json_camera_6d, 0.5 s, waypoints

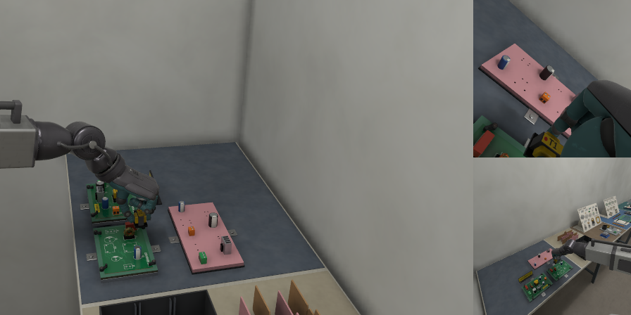R -212 129 1199, -8 89 45, 95 -8 31, 4, tips 15 30 122, 16 65 123, 7 32 70, -8 29 65, -17 31 57. Base. Camera 758, 8 -89 -45
{"arm": {"position": [-0.212, 0.129, 1.199], "rotation": [-0.313, -0.453, 0.835, 0.947, -0.079, 0.312], "gripper": 0.004, "thumb": [0.015, 0.030, 0.122], "index": [0.016, 0.065, 0.123], "middle": [0.007, 0.032, 0.070], "ring": [-0.008, 0.029, 0.065], "little": [-0.017, 0.031, 0.057]}, "base": [0.000, 0.000, 0.000]}

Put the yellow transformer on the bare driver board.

{"arm": {"position": [-0.233, 0.170, 1.198], "rotation": [-0.313, -0.451, 0.836, 0.946, -0.073, 0.315], "gripper": 0.000, "thumb": [0.016, 0.044, 0.118], "index": [0.018, 0.051, 0.119], "middle": [0.007, 0.032, 0.071], "ring": [-0.009, 0.029, 0.063], "little": [-0.016, 0.030, 0.058]}, "base": [0.000, 0.000, 0.000]}
